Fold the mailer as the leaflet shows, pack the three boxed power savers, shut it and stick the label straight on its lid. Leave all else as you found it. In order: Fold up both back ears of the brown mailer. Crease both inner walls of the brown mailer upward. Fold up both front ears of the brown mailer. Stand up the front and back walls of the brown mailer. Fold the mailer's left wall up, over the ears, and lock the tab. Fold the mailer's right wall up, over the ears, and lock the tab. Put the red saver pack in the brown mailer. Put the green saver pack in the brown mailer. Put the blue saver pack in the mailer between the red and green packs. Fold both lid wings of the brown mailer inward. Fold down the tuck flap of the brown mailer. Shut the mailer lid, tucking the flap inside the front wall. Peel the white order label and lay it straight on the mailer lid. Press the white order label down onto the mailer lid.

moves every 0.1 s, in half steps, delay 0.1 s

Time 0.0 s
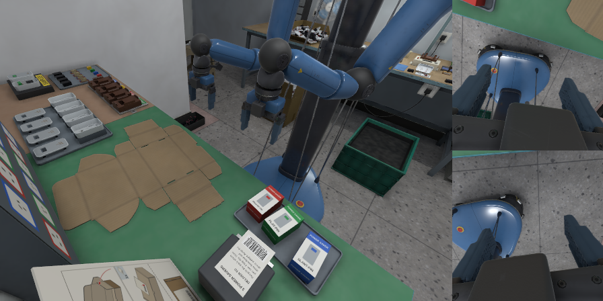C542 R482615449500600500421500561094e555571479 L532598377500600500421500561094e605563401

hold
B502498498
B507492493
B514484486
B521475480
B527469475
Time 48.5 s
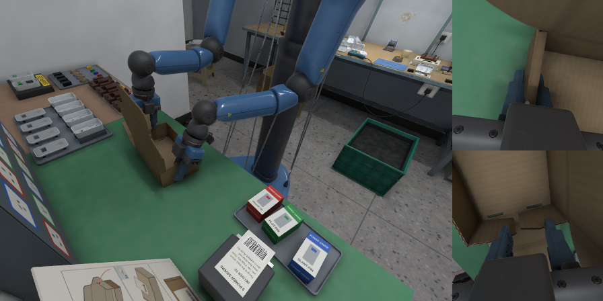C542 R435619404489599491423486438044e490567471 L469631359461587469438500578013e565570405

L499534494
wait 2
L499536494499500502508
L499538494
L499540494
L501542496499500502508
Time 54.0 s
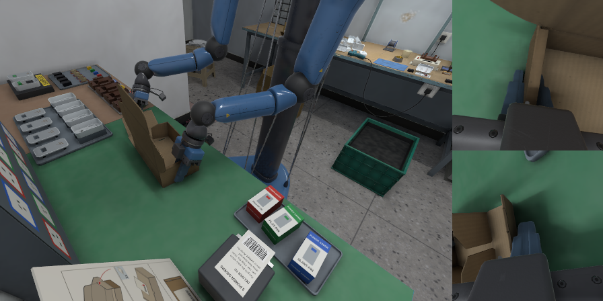C542 R417630424492570429450558564000e495570489 L469633359464588469438502578014e564570405

R511454483509500508510
R512444482517500514500 L499508494
R517444475526500519530
R524448468531500522500
R527456463531498525536
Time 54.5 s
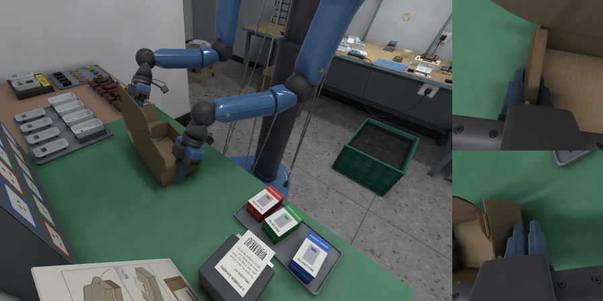C542 R422616417481581444443537573023e502571490 L469633359464588469438502578014e564570405

R531466458531498525500
R535474454531500525522
R533486452528500523500
R531498455523500519500
R530508460514500511500
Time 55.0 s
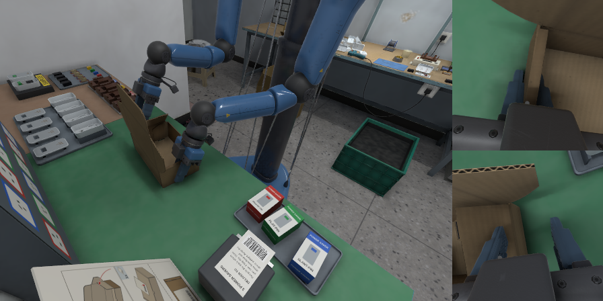C542 R430610407463586465438505578059e503571488 L469633359464588469438502578014e564570405

R526516465
R516522477
R506526489
R507536488
R512544482
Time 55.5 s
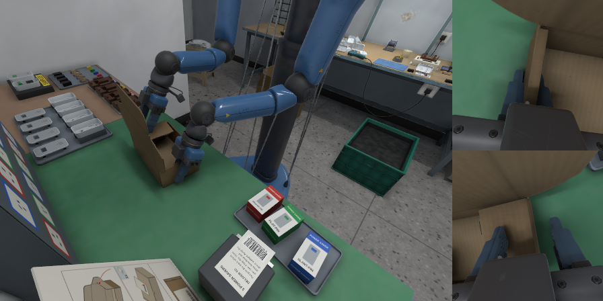C542 R435616400460586469438500578060e502571485 L469633359464588469438502578014e564570405

R509546486
R500542497501500498476
R495536506
R491532511500500500464
R489530514
